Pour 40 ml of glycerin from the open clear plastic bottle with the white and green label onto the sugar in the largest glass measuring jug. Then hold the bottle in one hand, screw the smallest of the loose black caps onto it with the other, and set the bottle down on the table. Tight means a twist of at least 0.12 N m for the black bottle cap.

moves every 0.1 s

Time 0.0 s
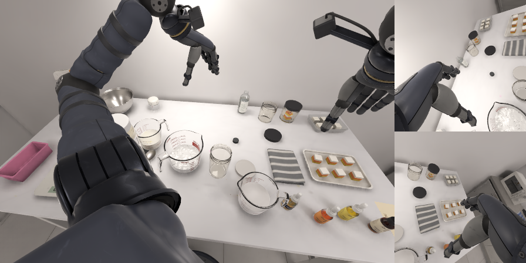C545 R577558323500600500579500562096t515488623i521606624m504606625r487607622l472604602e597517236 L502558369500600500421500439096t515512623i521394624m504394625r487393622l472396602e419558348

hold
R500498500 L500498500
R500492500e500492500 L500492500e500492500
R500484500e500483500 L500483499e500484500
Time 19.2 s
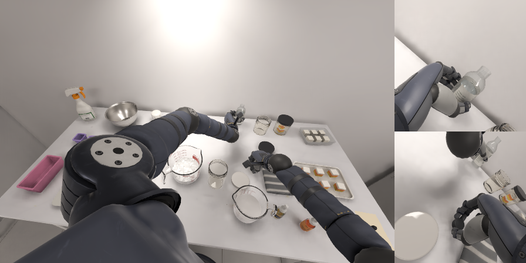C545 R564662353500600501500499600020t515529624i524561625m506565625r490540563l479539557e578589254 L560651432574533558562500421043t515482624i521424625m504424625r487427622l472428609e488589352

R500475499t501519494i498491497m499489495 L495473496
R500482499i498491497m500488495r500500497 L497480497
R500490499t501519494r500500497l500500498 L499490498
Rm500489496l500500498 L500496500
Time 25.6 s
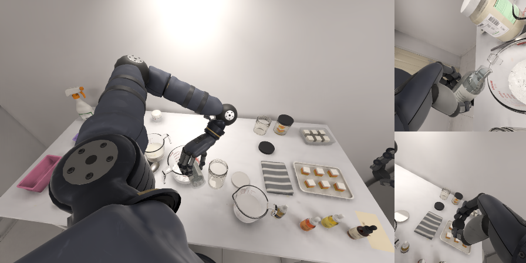C545 R606583300481595526510476596019t515529624i523561625m506564625r490543556l478542551e619557186 L495625329496590456592521533043t516482625i521424625m504425626r487428622l472429609e452553363

hold
Rt500518494i499492497m500487494
hold
hold
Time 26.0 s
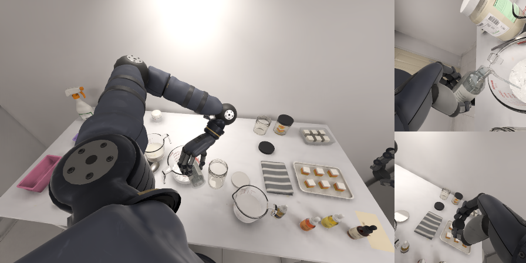C545 R606583300481595526510476596019t515528624i523560625m506564625r490543556l478542551e619557186 L494625329496589455592521532043t516482625i521424625m504425626r487428622l472429609e452553363

hold
hold
hold
hold
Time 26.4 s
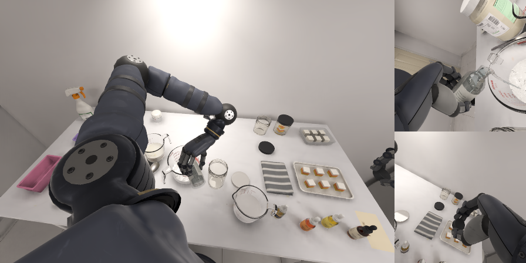C545 R606583300481595526510476596019t515528624i523560625m506564624r490543556l478542551e619557186 L494625329496589455592521532043t516482625i521424625m504425626r487428622l472429609e452553363

hold
hold
hold
hold
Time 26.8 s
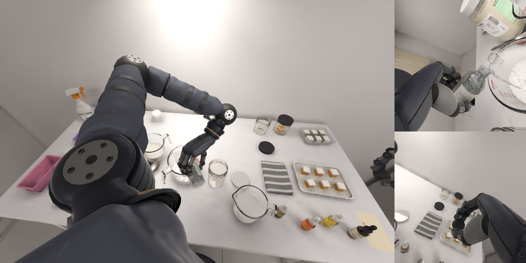C545 R606583300481595526510476596019t515528624i523560625m506564624r490543556l478542551e619557186 L494625329496589455592521532043t516482625i521424625m504425626r487428622l472429609e452553363

hold
hold
L500500500
L500501500502500501500
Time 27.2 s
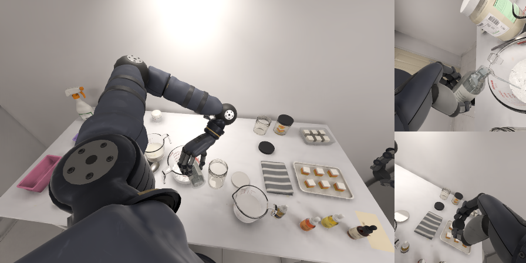C545 R606583300481595526510476596019t515528624i523560625m506564624r490543556l478542551e619557186 L495625329496589455592521532043t516482625i521424625m504425626r487428622l472429609e452553363

L500502499505500502500
L501503498510500503500
L501505497513500505500
L502506496515500506500e517497502
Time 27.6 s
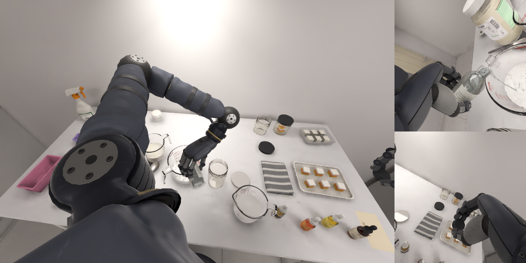C545 R606583300481595526510476596019t515528624i523560625m506564624r490543556l478542551e619557186 L495627329491594467591521535043t516482625i521424625m504425626r487428622l472429609e455553363

L502507495516500506500e520496502
L502506496516500506500e521496502
L502505495516500506500
L502502494516500506500
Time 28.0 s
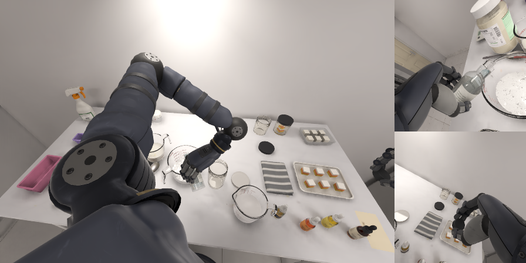C545 R606583300481595526510476596019t515528624i523560625m506564624r490543556l478542551e619557186 L495630328482598491589520540043t516482625i521424625m504425626r487428622l472429609e464551364

L502501492516500506500
L503501492516500506500
L504501491516500506500
L503501492515500506500
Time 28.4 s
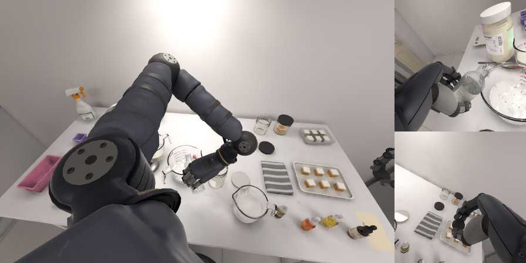C545 R606583300481595526510476596019t515528624i523560625m506564624r490543556l478542551e619557186 L496631326474595515588517545043t516482625i521424625m503425626r487428622l472429609e476552364

L502501493514500506500
L502500495511500504500e525500494
L502500496507500503500
hold
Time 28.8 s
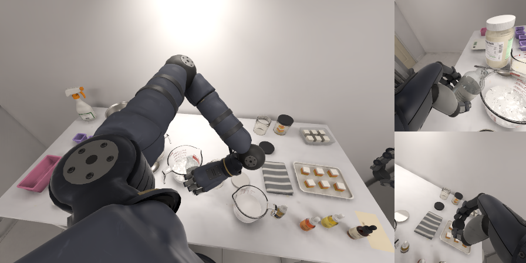C545 R606583300481595526510476596019t515528624i523560625m506564624r490543556l478542551e619557186 L497631324467589530587516547043t516482625i521424625m503425626r487428622l472429609e487552362

hold
hold
hold
hold
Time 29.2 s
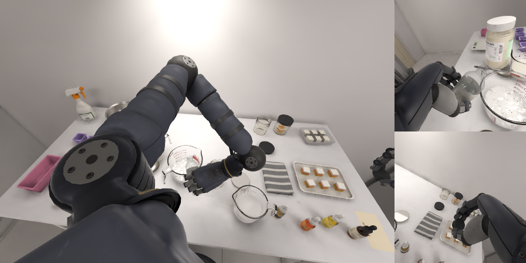C545 R606583300481595526510476596019t515528624i523560625m506564624r490543556l478542551e619557186 L497631324467589530587516547043t516482625i521424625m503425626r487428622l472429609e487552362

hold
L500499500501500500500
hold
hold
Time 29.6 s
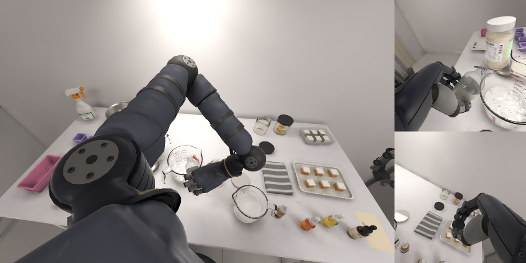C545 R606583300481595526510476596019t515528624i523560625m506564624r490543556l478542551e619557186 L497631324467589531587516548043t516482625i521424625m503425626r487428622l472429609e487552362

hold
hold
hold
hold
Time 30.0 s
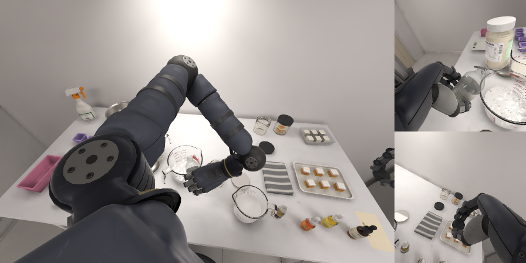C545 R606583300481595526510476596019t515528624i523560625m506564624r490543556l478542551e619557186 L497631324467589531587516548043t516482625i521424625m503425626r487428622l472429609e487552362

hold
hold
hold
hold
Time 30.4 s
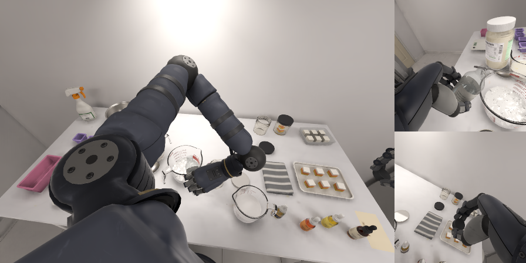C545 R606583300481595526510476596019t515528624i523560625m506564624r490543556l478542551e619557186 L497631324467589531587516548043t516482625i521424625m503425626r487428622l472429609e487552362

hold
hold
Rt501520494i499494498
hold
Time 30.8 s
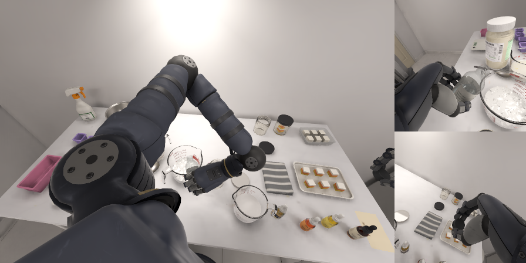C545 R606583300481595526510476596019t515528624i523560625m506564624r490543556l478542551e619557186 L497631324467589531587516548043t516482625i521424625m503425626r487428622l472429609e487552362

hold
hold
hold
hold
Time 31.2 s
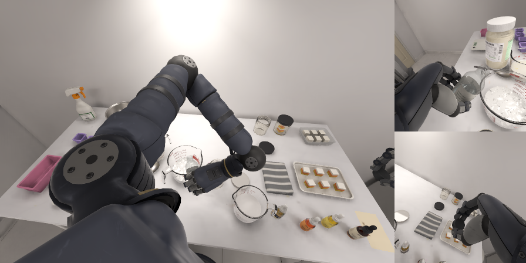C545 R606583300481595526510476596019t515528624i524560625m506564624r490543556l478542551e619557186 L497631324467589531587516548043t516482625i521424625m503425626r487428622l472429609e487552362

hold
hold
hold
hold
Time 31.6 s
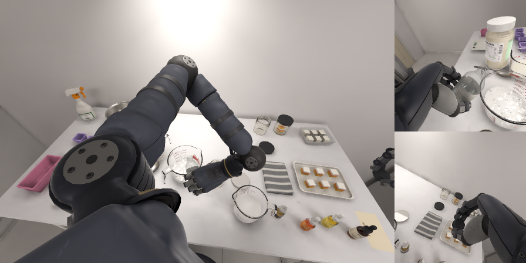C545 R606583300481595526510476596019t515528624i524560625m506564624r490543556l478542551e619557186 L497631324467589531587516548043t516482625i521424625m503425626r487428622l472429609e487552362

hold
hold
hold
hold
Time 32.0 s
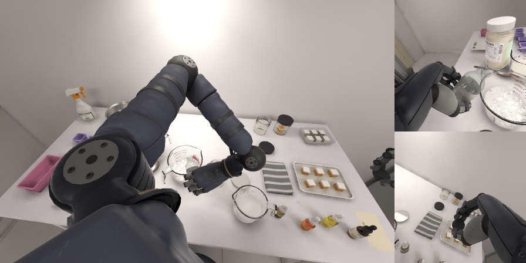C545 R606583300481595526510476596019t515528624i524560625m506564624r490543556l478542551e619557186 L497631324467589531587516548043t516482625i521424625m503425626r487428622l472429609e487552362

hold
hold
hold
hold
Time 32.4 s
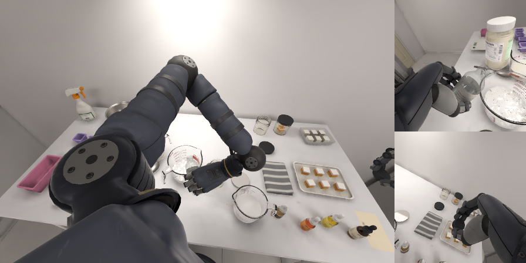C545 R606583300481595526510476596019t515528624i524560625m506564624r490543556l478542551e619557186 L497631324467589531587516548043t516482625i521424625m503425626r487428622l472429609e487552362

hold
hold
hold
hold
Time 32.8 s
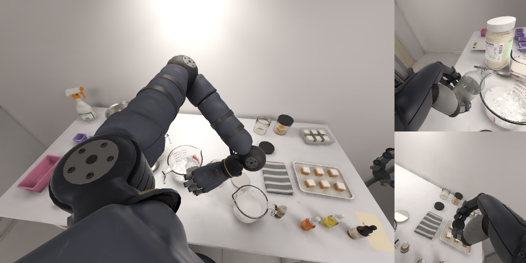C545 R606583300481595526510476596019t515528624i524560625m506564624r490543556l478542551e619557186 L497631324467589531587516548043t516482625i521424625m503425626r487428622l472429609e487552362

L499499501497500499500
L499499502494500498500
L498498504489500496500
L497498506485500494500
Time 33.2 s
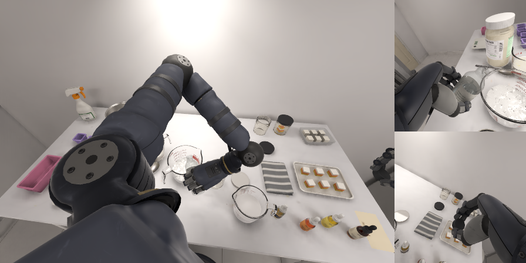C545 R606583300481595526510476596019t515528624i524560625m506564624r490543556l478542551e618557186 L496631325470592523587517546043t516482625i521424625m503425626r487428622l472429609e482552363

L497498507483500493500
L497498507482500493500
L497498507482500494500
L497498507482501493500
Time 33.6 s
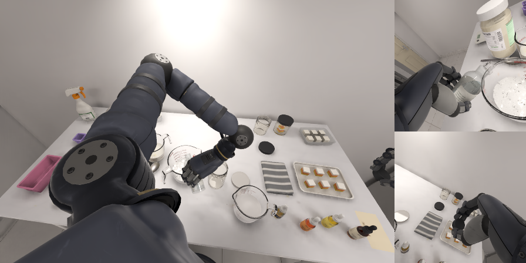C545 R606583300481595526510476596019t515528624i524560625m506564624r490543556l478542551e619557186 L496630327479598497589520541043t516482625i521424625m503425626r487429622l472429609e468552364

L497496507482501493500e474500499
L498494506482500493500e478499499
L498492505482500493500e479500498
L498491504482500493500e480502498
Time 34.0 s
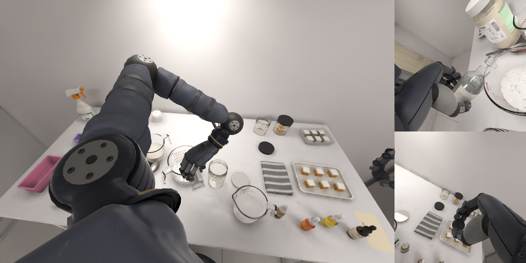C545 R606583300481595526510476596019t515528624i524560625m506564624r490543556l478542551e619558186 L495629328488596474591521536043t516482625i521424625m503425626r487429621l472429609e457553364

L499491504483500493500e484502498
L499492504485500494500e488501498
L499494503488500496500
L499496501492500497500
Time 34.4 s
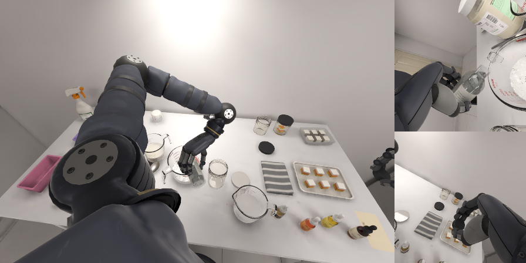C545 R606583300481595526510476596019t515528624i524560625m506564624r490543556l478542551e619557186 L495625329497588452593520531043t516482625i521424625m503425626r487429621l472429609e451553363

hold
hold
Rt502520495 L500500499502500501500
L500502499505500502500
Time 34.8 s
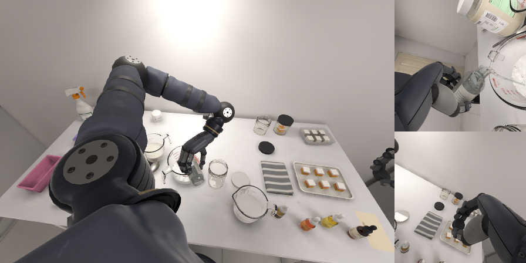C545 R606583300481595526510476596019t515528624i524560625m506564624r490543556l478542551e619557186 L495624329498586448593520530043t516482625i521424625m503425626r487429621l472429609e451553363

L501504498510500504500
L502505497514500506500
L502506496515500506500
L502507495516500506500
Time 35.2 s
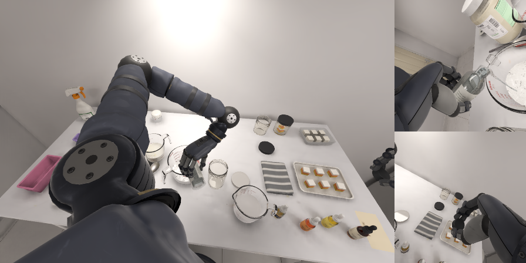C545 R606583300481595526510476596019t516528625i524560625m506563624r490543556l478542551e619557186 L495627329492593464592521534043t516482625i521424625m503425626r487429621l472429609e455553363

L501507495516500506500e520498503
L501506495516500506500e521496501
L502505494516500506500
L503503493516500507500
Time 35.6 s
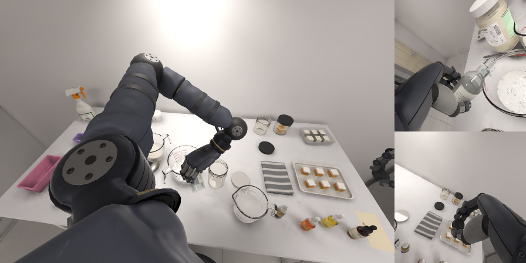C545 R606583300481595526510476596019t516528625i524560625m506563624r490543556l478542551e619557186 L495630327483598488590520539043t516482625i521424625m503425626r487429621l472429609e464552364

L503501492516500507500
L503501492517500506500
L503501492516500506500
Rt500520494 L503501492516500506500e532500496
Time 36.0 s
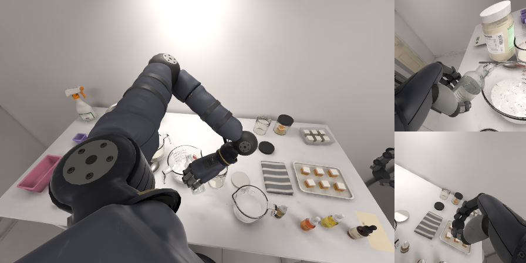C545 R606583300481595526510476596019t516528625i524560625m506563624r490543556l478542551e619557186 L496631325474596512588519544043t516482625i521424625m503425626r487429621l472429609e476552364

L503500492516500506500e535498494
L503499493516500506500
L502499494515500506500
L502499495514500506500
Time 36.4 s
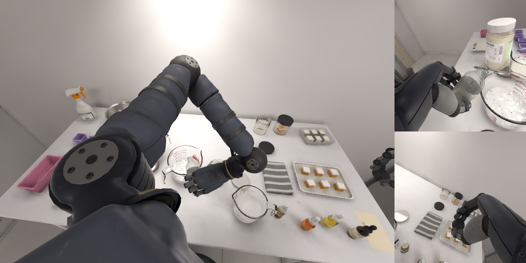C545 R606583300481595526510476596019t516528625i524560625m506564624r490543556l478542551e619557186 L497631323465587535586516548043t516482625i521424625m503425626r487429621l472429609e490552361

L501499497511500504500
L500499498507500503500
L500499499503500501500
hold
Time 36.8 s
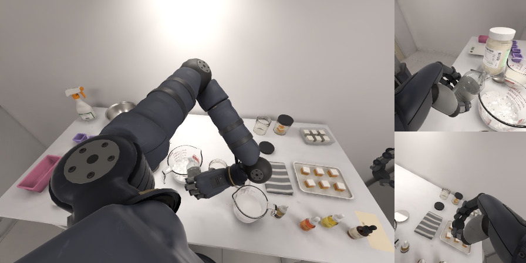C545 R606583300481595526510476596019t516528625i524560625m506564624r490543556l478542551e619557186 L497630322461581545586514549043t516482625i521424625m503425626r487429621l472429609e496553359

hold
L500500500500500500500
hold
hold
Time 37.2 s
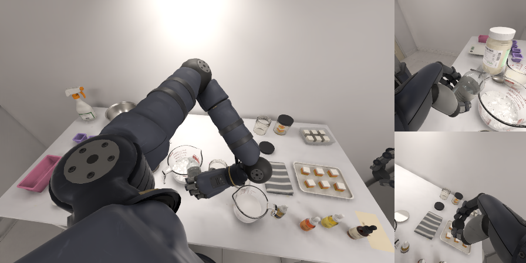C545 R606583300481595526510476596019t516528625i524560625m506564624r490543556l478542551e619557186 L497630323461581545586514550043t516482625i521424625m503425626r487429621l472429609e497553359

hold
hold
hold
hold
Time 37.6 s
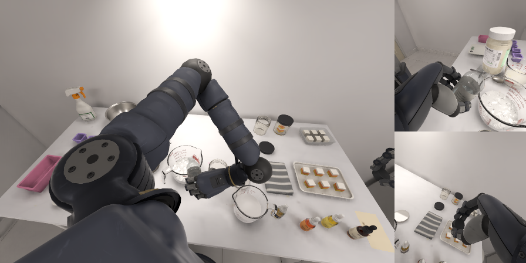C545 R606583300481595526510476596019t516528625i524560625m506564624r490543556l478542551e619557186 L497630323461581545586514549043t516482625i521424625m503425626r487429621l472429609e497553359

hold
hold
hold
hold
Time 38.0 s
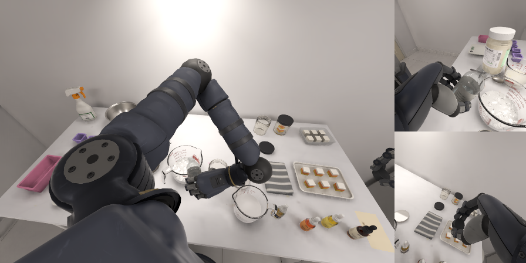C545 R606583300481595526510476596019t516528625i524560625m506564624r490543556l478542551e619557186 L497630323461581545586514549043t516482625i521424625m503425626r487429621l472429609e497553359

hold
Rt499520493
hold
hold
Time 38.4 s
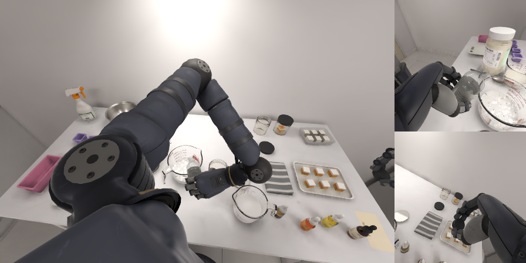C545 R606583300481595526510476596019t515528624i524560625m506564624r490543556l478542551e619557186 L497630323461581545586514549043t516482625i521424625m503425626r487429621l472429609e497553359

hold
hold
hold
hold
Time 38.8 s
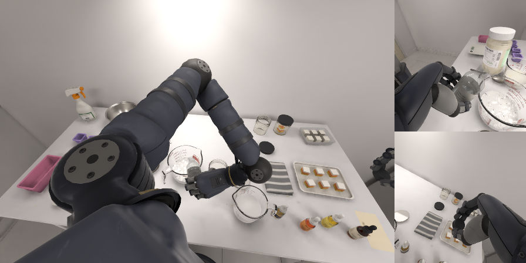C545 R606583300481595526510476596019t514528624i524560625m506564624r490543556l478542551e619557186 L497630323461581545586514549043t516482625i521424625m503425626r487429621l472429609e497553359

hold
hold
hold
hold
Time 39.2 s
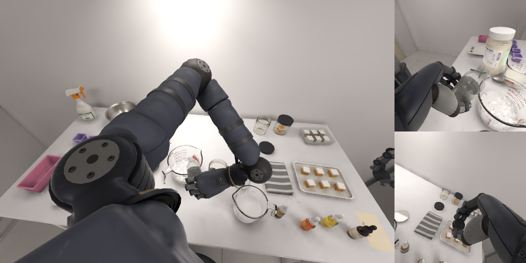C545 R606583300481595526510476596019t514528624i524560625m506564624r490543556l478542551e619557186 L497630323461581545586514549043t516482625i521424625m503425626r487429621l472429609e497553359

hold
hold
hold
hold
